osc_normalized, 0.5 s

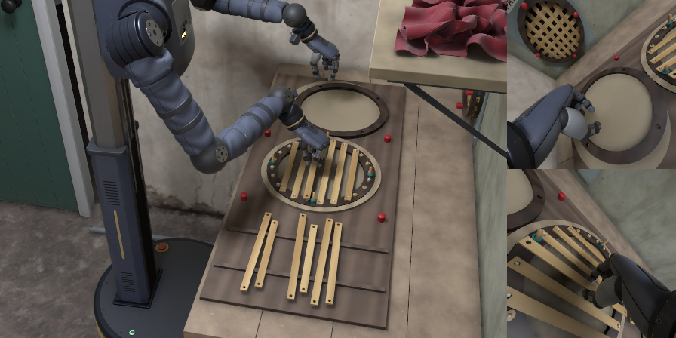R 469 22 44, -1 -14 -99, 100 -6 0, 5, tips 15 32 124, 16 60 126, 7 45 63, -10 44 56, -21 40 52. L 468 362 124, 0 0 -100, -100 6 0, 12, tips 15 -28 124, 15 -66 126, 6 -44 74, -10 -40 66, -21 -39 60. Base. Camera 541 -1525 1285, -12 76 -63, 99 15 -1

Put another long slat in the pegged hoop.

[0.014, -0.003, -0.058, 0.000, 0.001, -0.009, 1.00, 0.000, 0.000, 0.000, 0.000, 0.000, 0.000, 0.000, 0.000, 0.000, 0.000, 0.000, 0.000, 0.000, 0.000, 0.000, 0.000, 0.000, 0.000, 0.000, 0.000, 0.000, 0.75, 0.000, 0.000, 0.000, 0.000, 0.000, 0.000, 0.000, 0.000, 0.000, 0.000, 0.000, 0.000, 0.000, 0.000, 0.000, 0.000, 0.000, 0.000]
